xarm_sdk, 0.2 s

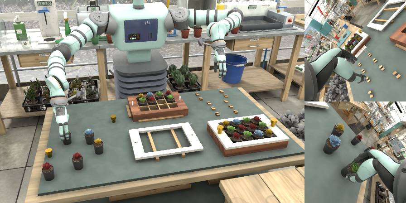R 681 -411 54, 0 0 -100, 100 -1 0, 32, tips 13 15 105, 18 60 105, 3 60 105. L 500 300 173, 0 1 -100, -100 0 0, 50, tips 13 -8 105, 18 -71 106, 4 -70 106. Base. Camera 1617 -262 699, -85 18 -49, 21 98 0
right.set_servo_cartesian([680.6, -410.8, 54.5, -180.0, 0.0, 89.6])
right.set_gripper_position(341)
right.move_thumb(12.7, 15.4, 104.6)
right.move_index(17.9, 60.2, 105.4)
right.move_middle(3.0, 60.4, 105.2)
left.set_servo_cartesian([500.4, 299.6, 173.3, -180.0, 0.3, -90.3])
left.set_gripper_position(526)
left.move_thumb(12.5, -8.1, 104.8)
left.move_index(17.7, -70.8, 105.6)
left.move_middle(3.9, -70.4, 105.5)
base.move(0.0, 0.0, 0.0)

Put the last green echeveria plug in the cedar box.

right.set_servo_cartesian([680.1, -410.0, 63.6, -180.0, 0.0, 89.6])
right.set_gripper_position(183)
right.move_thumb(13.7, 24.4, 103.6)
right.move_index(17.9, 54.2, 104.4)
right.move_middle(3.0, 56.4, 105.2)
left.set_servo_cartesian([500.3, 299.6, 173.4, -180.0, 0.3, -90.3])
left.set_gripper_position(522)
left.move_thumb(12.5, -8.4, 104.8)
left.move_middle(3.4, -70.8, 105.5)
